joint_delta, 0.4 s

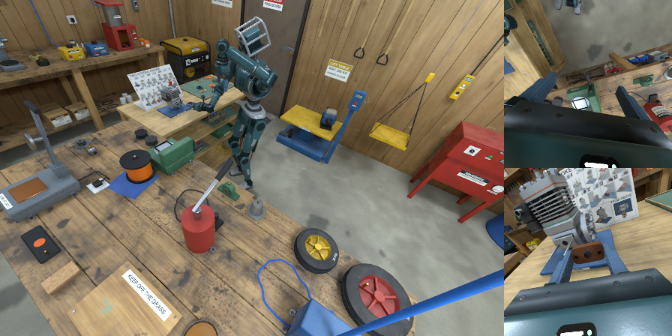R joints 24 18 -62 92 -52 -107 -78, 483 -218 938, 65 -75 -13, -76 -63 -13, 55. L joints 151 56 -118 88 -59 115 -150, 390 357 1351, 0 0 -100, 0 100 0, 110. Torso joints 488. Base. Camera 802 1532 1887, -37 -62 -69, -90 41 12

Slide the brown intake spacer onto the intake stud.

R547259609162339528486491 L500500500500501500501500 B500500500
